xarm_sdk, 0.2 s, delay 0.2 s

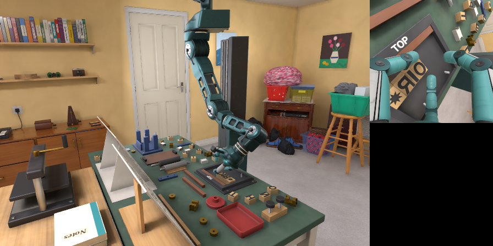R 34 306 68, 28 -68 -67, -70 -63 35, 48, tips 0 -33 153, 27 16 153, -28 16 153. Base. Camera 285 1223 526, -10 -96 -26, -99 11 -3
arm.set_servo_cartesian([34.4, 305.6, 67.6, 152.8, -40.7, -29.3])
arm.set_gripper_position(274)
arm.move_thumb(0.0, -32.6, 152.6)
arm.move_index(27.4, 15.8, 152.5)
arm.move_middle(-27.9, 16.1, 152.9)
base.move(0.0, 0.0, 0.0)

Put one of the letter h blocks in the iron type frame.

arm.set_servo_cartesian([96.6, 283.5, 82.7, 181.9, -36.2, -57.9])
arm.set_gripper_position(279)
arm.move_thumb(0.0, -32.8, 152.7)
arm.move_index(28.7, 16.0, 152.7)
arm.move_middle(-27.6, 16.2, 152.8)
